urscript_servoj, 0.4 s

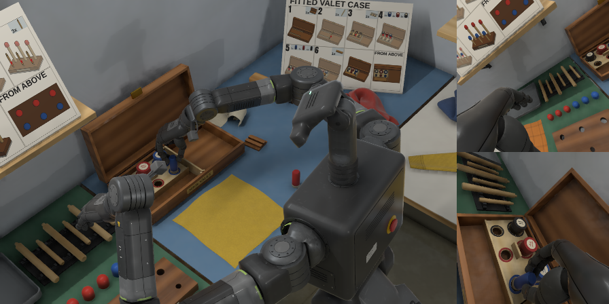R joints 89 28 -84 83 67 -58 28, 615 -61 86, 1 0 -100, 86 51 1, 17, tips 15 29 124, 24 61 125, 6 61 125, -10 42 56, -22 42 51. L joints 86 71 -23 112 85 -115 32, 380 388 356, 0 0 -100, -100 0 0, 96, tips 15 12 123, 21 -106 124, 4 -106 125, -13 -107 122, -28 -104 102. Torso joints 231. Base. Camera -424 986 1496, 45 -57 -69, -81 -58 -5
servoj([1.5519, 0.4950, -1.4664, 1.4412, 1.1723, -1.0086, 0.4841]) # right
rq_move(210) # right
set_thumb([0.015, 0.029, 0.124]) # right
set_index([0.024, 0.061, 0.125]) # right
set_middle([0.006, 0.061, 0.125]) # right
set_ring([-0.010, 0.042, 0.056]) # right
set_little([-0.022, 0.042, 0.051]) # right
servoj([1.5010, 1.2320, -0.4034, 1.9597, 1.4753, -2.0113, 0.5584]) # left
rq_move(0) # left
set_thumb([0.015, 0.012, 0.123]) # left
set_index([0.021, -0.106, 0.124]) # left
set_middle([0.004, -0.106, 0.125]) # left
set_ring([-0.013, -0.107, 0.122]) # left
set_little([-0.028, -0.104, 0.102]) # left
set_torso([0.231])
set_base([0.000, 0.000, 0.0000])

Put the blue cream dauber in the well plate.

servoj([1.5259, 0.4937, -1.4727, 1.4382, 1.1489, -0.9865, 0.4896]) # right
rq_move(250) # right
set_thumb([0.016, 0.039, 0.122]) # right
set_index([0.023, 0.055, 0.124]) # right
set_middle([0.006, 0.056, 0.123]) # right
set_ring([-0.011, 0.042, 0.056]) # right
set_little([-0.021, 0.042, 0.051]) # right
set_base([0.000, 0.000, -0.0001])
